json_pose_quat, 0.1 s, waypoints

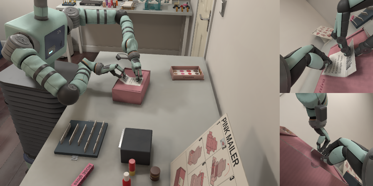R 491 2 95, 74 10 -66, 67 -6 74, 1, tips 13 31 104, 18 44 104, 4 46 104. L 571 8 85, 23 -30 -93, -55 74 -38, 0, tips 12 -41 102, 18 -39 104, 4 -41 103. Base. Camera 848 -1017 726, -21 80 -56, 97 26 1
{"right": {"position": [0.491, 0.002, 0.095], "rotation": [0.246, 0.649, 0.641, 0.329], "gripper": 0.001, "thumb": [0.013, 0.031, 0.104], "index": [0.018, 0.044, 0.104], "middle": [0.004, 0.046, 0.104]}, "left": {"position": [0.571, 0.008, 0.085], "rotation": [0.064, -0.310, 0.931, -0.182], "gripper": 0.000, "thumb": [0.012, -0.041, 0.102], "index": [0.018, -0.039, 0.104], "middle": [0.004, -0.041, 0.103]}, "base": [0.000, 0.000, 0.000]}

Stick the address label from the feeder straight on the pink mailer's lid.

{"right": {"position": [0.492, 0.002, 0.095], "rotation": [0.247, 0.648, 0.643, 0.324], "gripper": 0.016, "thumb": [0.013, 0.023, 0.105], "index": [0.018, 0.051, 0.105], "middle": [0.004, 0.051, 0.104]}, "left": {"position": [0.570, 0.008, 0.076], "rotation": [0.061, -0.306, 0.934, -0.175], "thumb": [0.016, -0.065, 0.087], "index": [0.015, -0.020, 0.093], "middle": [0.004, -0.030, 0.098]}}
